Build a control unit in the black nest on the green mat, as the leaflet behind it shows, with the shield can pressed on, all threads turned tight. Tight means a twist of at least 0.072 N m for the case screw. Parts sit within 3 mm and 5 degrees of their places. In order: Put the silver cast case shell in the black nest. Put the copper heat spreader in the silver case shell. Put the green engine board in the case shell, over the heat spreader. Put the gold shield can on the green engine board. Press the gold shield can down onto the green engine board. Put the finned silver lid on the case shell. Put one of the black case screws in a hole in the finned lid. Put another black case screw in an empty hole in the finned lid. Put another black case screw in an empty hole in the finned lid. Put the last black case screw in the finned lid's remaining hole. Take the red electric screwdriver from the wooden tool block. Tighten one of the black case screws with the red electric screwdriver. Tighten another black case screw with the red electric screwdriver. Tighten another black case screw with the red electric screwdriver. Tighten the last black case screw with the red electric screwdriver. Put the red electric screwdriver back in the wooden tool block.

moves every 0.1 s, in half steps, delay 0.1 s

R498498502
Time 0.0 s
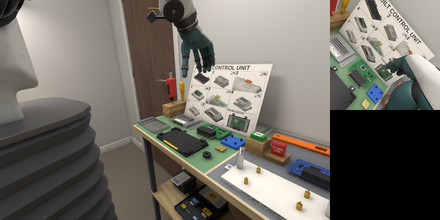C519 R523515385500600500562500579096t515488623i521606624m504606625r487607622l472604602e507414304

B499503505
B496510517
R494496501 B492520534
B488528549
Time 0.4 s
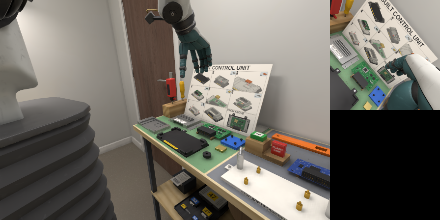C519 R517516392499600500558500582096t515488623i521606624m504606625r487607622l472604602e504414311

B485535560
B483539567
B483540570
B484537566
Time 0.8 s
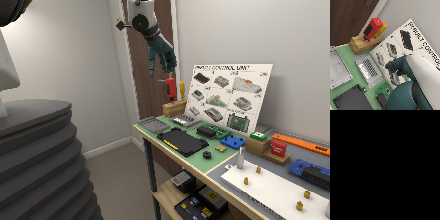C519 R489515413500600500543500590096t515488623i521606624m504606625r487607622l472604602e493413328

B486533558
B489526546
B492517532
B496508515
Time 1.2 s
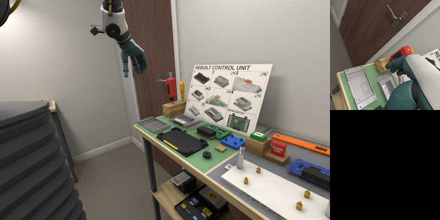C519 R460515429500600500528500596096t515488623i521606624m504606625r487607622l472604602e478415347

hold
hold
hold
hold
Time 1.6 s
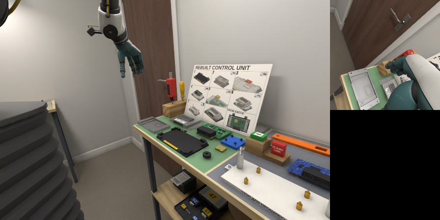C519 R461515429500600500527500596096t515488623i521606624m504606625r487607622l472604602e477415348

hold
hold
hold
hold
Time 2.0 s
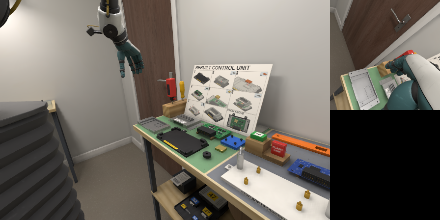C519 R459515429500600500527500596096t515488623i521606624m504606625r487607622l472604602e476414348

hold
hold
hold
R498494502502500500500
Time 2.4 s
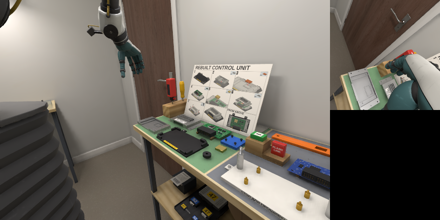C519 R460515429500600500527500596096t515488623i521606624m504606625r487607622l472604602e476414348

R504492503
R510490503504502499500
R514488504506502499500
R515486506508502499500
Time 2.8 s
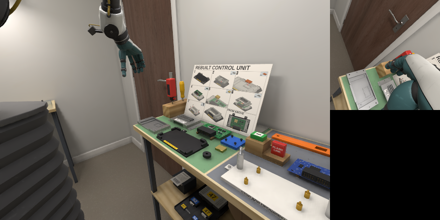C519 R462514430500600503528497596096t515488623i521606624m504606625r487607622l472604602e478416346

R519484507508502501500
R523484507510502501500
R528482506512504500500
R531480506512506500500
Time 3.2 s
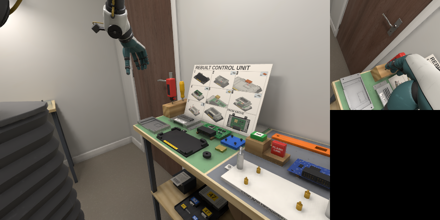C519 R466512431499600508529492595096t515488623i521606624m504606625r487607622l472604602e482419342

R533480506512506500500
R536482505514506500500
R540482503514506500500
R544482502514508500500
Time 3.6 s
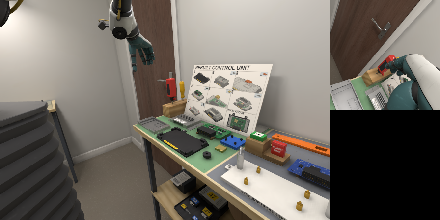C519 R474508433500598517533484593096t515488623i521606624m504606625r487607622l472604602e488426334

R546484502514508500500
R546486500516510500500
R549490496516510500500
R551494495514512500500
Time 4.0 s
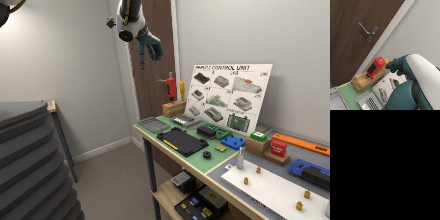C519 R485505433501596529539473588096t515488623i521606624m504606625r487607622l472604602e496441323

R551498493514512500500
R551502493514512500500
R550506490514514502500
R548512490512516502500
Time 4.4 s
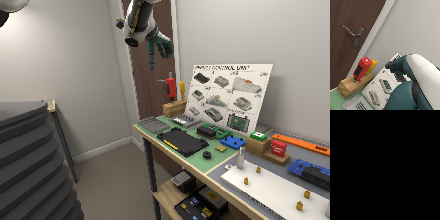C519 R496506431504593537547465581096t515488623i521606624m504606625r487607622l472604602e499459314

R544520490510516503500
R542526489510514503500
R538530489509514505500
R532536488507514505500e480622485
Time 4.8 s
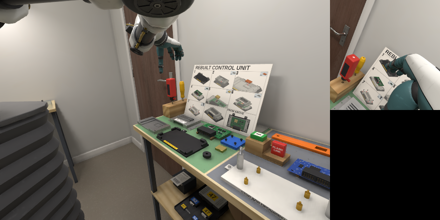C519 R504510429505590543555462575096t515488623i521606624m504606625r487607622l472604602e498473310

R526542489505516507500e473610492
R519548492503514506500
R513552496503514508500
R504554499503512510500
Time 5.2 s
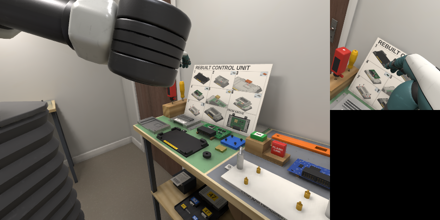C519 R509520427505589545565463567096t515488623i521606624m504606625r487607622l472604602e491502309

R498558502501512510500
R489560505499510510500
R483560508498508512500
R477558509498508512500
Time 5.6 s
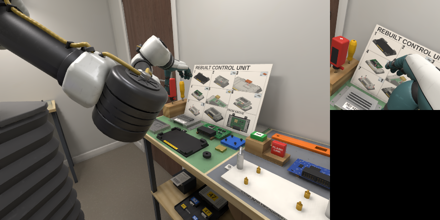C519 R508533427501589545572468562096t515488623i521606624m504606625r487607622l472604602e480521313

R474556513498508512500
R469552518498508512500
R467546520496508512500
R463544523494506511500
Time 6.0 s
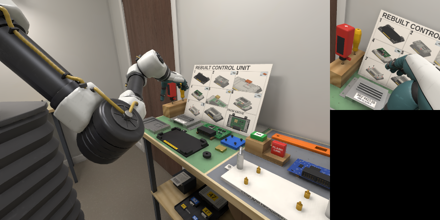C519 R503543430496590544578475558096t515488623i521606624m504606625r487607622l472604602e467534321

R460540525494506511500
R460534529495506509500
R460528531493506509500
R458524531493504509500
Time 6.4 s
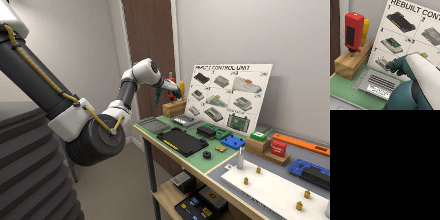C519 R496551435492591541581482556096t515488623i521606624m504606625r487607622l472604602e457541329

R456520530493504509500
R454516530495502507500
R454510530495502507500
R454508528493500507500
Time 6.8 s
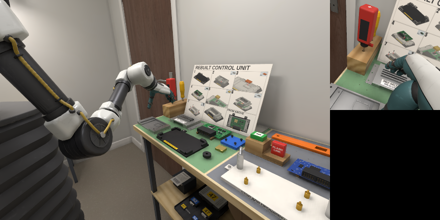C519 R486555442486592537583490555096t515488623i521606624m504606625r487607622l472604602e442546342

R456504527493500507500
R458504525495500507500
R463502521495498505500
R465498518496498503500
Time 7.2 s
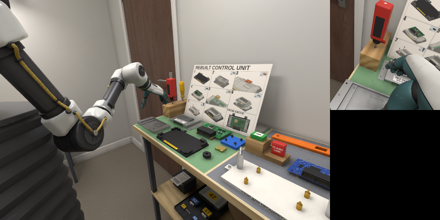C519 R478557447482593533583497555096t515488623i521606624m504606625r487607622l472604602e435546350

R470496514497498504500
R474498511497500504500
R479498509
R485496506
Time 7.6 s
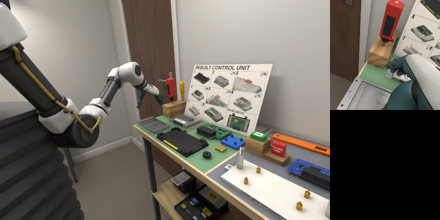C519 R474557449479593531583499556096t515488623i521606624m504606625r487607622l472604602e431546354

R492496503500498500500
hold
hold
hold
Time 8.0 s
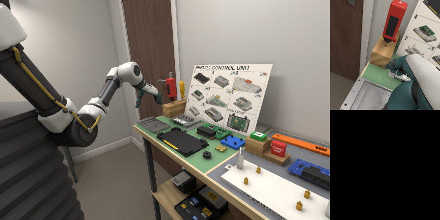C519 R473557450479593531583500556096t515488623i521606624m504606625r487607622l472604602e429545355

hold
hold
R496494497
hold
R496494497
R496496499
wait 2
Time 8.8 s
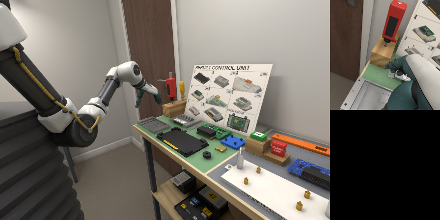C519 R472556450479593531583500556096t515488623i521606624m504606625r487607622l472604602e429545355

hold
Ri501500500m501500500r500484501l500495502
Ri502500500r500456492l502471507
Ri502500500m502500500r502439465l506442491
Rr503454448l507443463
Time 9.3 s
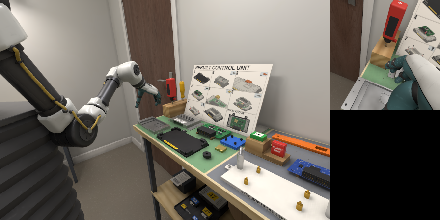C519 R472556450479593531583500556096t515488623i523605624m505606625r488560611l474570608e429545355

Rl505469455
Rl501494468
Rl500500490
Rt500503501i500496501m500496500r500500495l500500495
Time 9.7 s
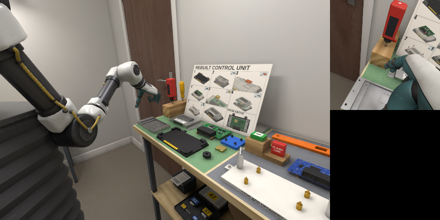C519 R472556450479593531583500556096t515488623i523606624m506606625r490540570l479539563e429545355

R500500500t500512501i500485501m500488500
R502502502m500488500
R504504503t500512500i501489500m500488500
R504506503t500511500i501489500m500488500
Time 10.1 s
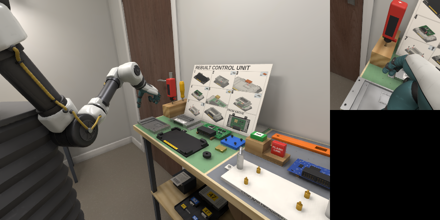C519 R473557450479593531583500556079t515499624i523591625m506595625r490540566l478539559e429545355

R504506503t500513500i500488500m500488500
R503506504t500513500i500489500m500488500
R505506505t500511500i500488500m500488500
R507510505t500510500i500488500m500488500
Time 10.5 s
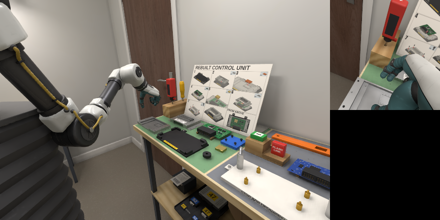C519 R474559451479593531583500556049t515514624i524577626m506579625r490540566l478539559e430545355

R509512507t500509500i500488500m500488500
R509514507t500510500i500494500m500493500
R511516508t500509500i500496500m500495500
R511516508t501508498i499494498m500495498r500501500
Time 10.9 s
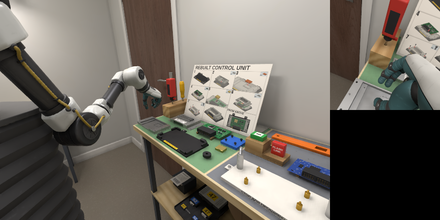C519 R477563453479593531583500556023t515527625i524565626m506566625r490540566l478539559e432545355

R511516509t500501500i500499500m500497500
R511514509t501509498i499495499m500495499
R509514507t499499501i500502501m500500501
R509514505
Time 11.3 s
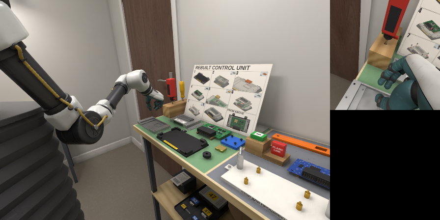C519 R479566454479593531583500556012t516534623i523560625m506561625r490540566l478539559e434544356

R507512505t499496501
R509512507
R507510507
R507510505
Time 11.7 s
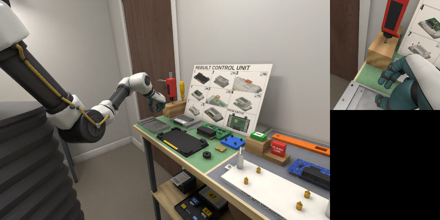C519 R481569456479593531583500556018t515530624i523563626m506563625r490540566l478539559e435544357

R507508505
R507508505
R505506505
R504506503
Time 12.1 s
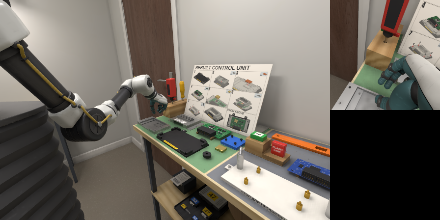C519 R483572457479593531583500556018t515530624i523563626m506563625r490540566l478539559e437543358

R502504502
R502504502
R502504502
R504504503
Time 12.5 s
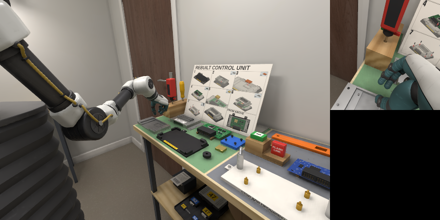C519 R484573458479593531583500556018t515530624i523563626m506563625r490540566l478539559e437542358

hold
hold
hold
R498510498
R498524498500502502500
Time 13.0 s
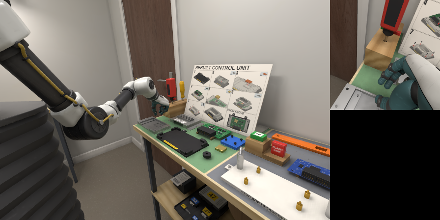C519 R485574458479593531583500556018t515530624i523563626m506563625r490540566l478539559e437542358

R498534498
R498532500
R496528499
R496522497
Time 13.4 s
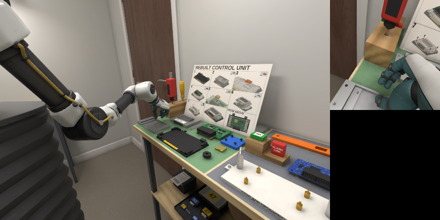C519 R485580458478593531583501556018t515530624i523563626m506563625r490540566l478539559e437542358

R498518498
R498516498
R498510500
hold
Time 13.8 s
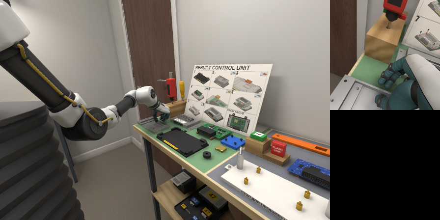C519 R485585458478593531583501556018t515530624i523563626m506563625r490540566l478539559e436543358

hold
Rt500506500i500494500m500496500
hold
R496502497498500500500t500506500i500494500m500495500
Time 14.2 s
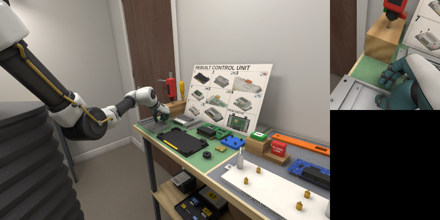C519 R485585458479592531583500556013t515532625i523560626m506561625r490540566l478539559e436543358

Rt500505500i500494500m500496501
Rt499505500i500494500m500496501
Rt499505500i500494499m500495500
Rt500502500i500498499m500494500
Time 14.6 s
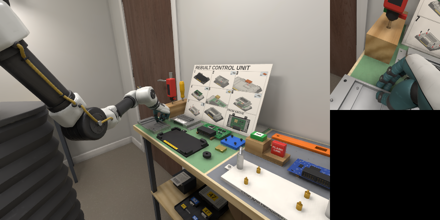C519 R485585458479593531583500556002t515537625i524554626m506556626r490540566l478539559e436543358

Rt502521491i497488495m499492495r500500499l500500499
Rt505539478i494479490m499484489r500500497l501500498
Rt509550463i492472484m498477483l501501497
Rt509548465r500500497
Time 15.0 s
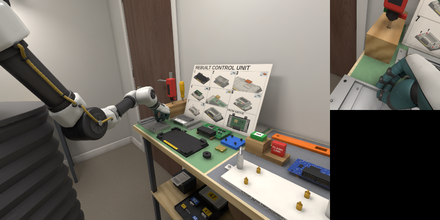C519 R485585458479593531583500556000t515540624i524553626m505553625r490540565l479539558e436543358

Ri491472484r500500497l501500498
Rr500500497l500500498
Rm498477485r500500497l500500498
hold
